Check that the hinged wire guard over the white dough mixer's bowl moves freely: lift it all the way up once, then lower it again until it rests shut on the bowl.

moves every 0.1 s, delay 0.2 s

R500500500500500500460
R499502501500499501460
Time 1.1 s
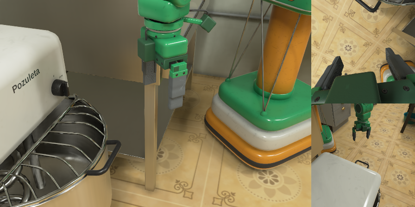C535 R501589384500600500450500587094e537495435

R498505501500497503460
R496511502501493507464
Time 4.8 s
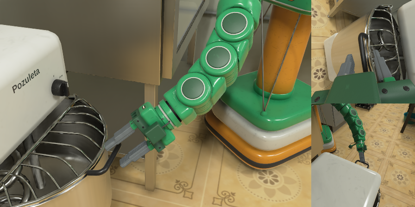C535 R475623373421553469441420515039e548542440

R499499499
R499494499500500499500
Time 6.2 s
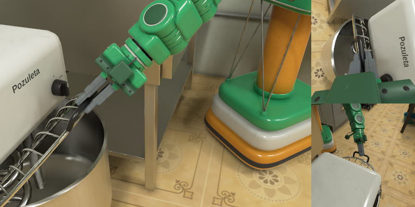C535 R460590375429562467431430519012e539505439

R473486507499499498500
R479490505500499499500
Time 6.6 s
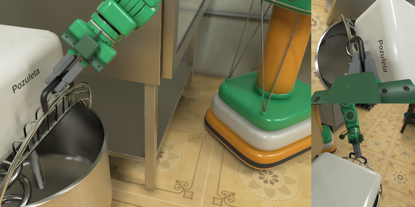C535 R446581379433566466426435520012e530501444

hold
hold
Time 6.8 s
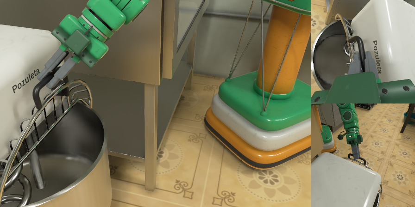C535 R443580380434567466426436520012e528501446

R503500498
R510502496501499502500
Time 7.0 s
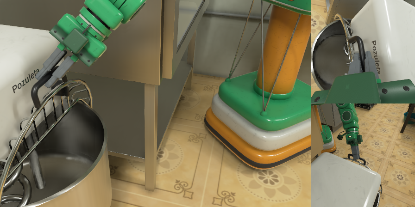C535 R443580380434567466425436520012e527501446

R521507493501499503500
R530513490501499503500
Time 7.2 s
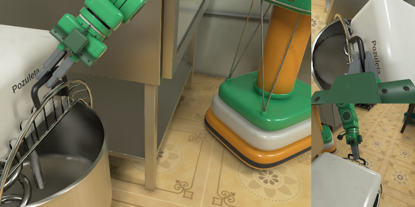C535 R443580380434567466426436520012e527501446

R536520488502499504500
R538527488502500504500
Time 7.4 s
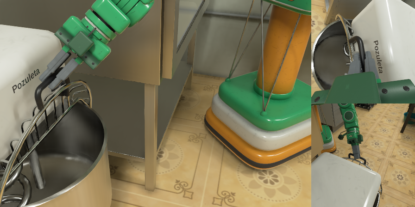C535 R446581379432565466428434520012e531501444

R538534488502500504500
R533538490501499504500e524529484
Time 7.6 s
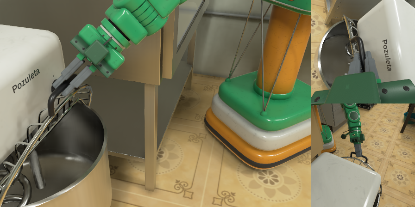C535 R453584377429562467430431519012e536502441

R527541491501499504500e520535486
R523544493502500504500
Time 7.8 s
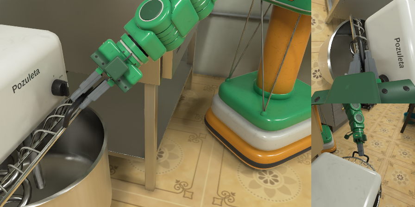C535 R461591375427560468433428518012e542506437

R518545495502500504500
R512541496501500504500
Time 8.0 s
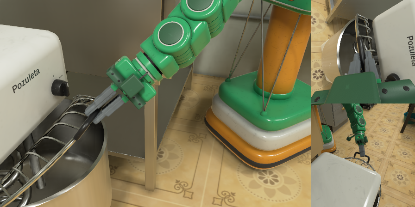C535 R467599373425557468436425517012e547513434

R507537498501500503500
R504532499500500502500
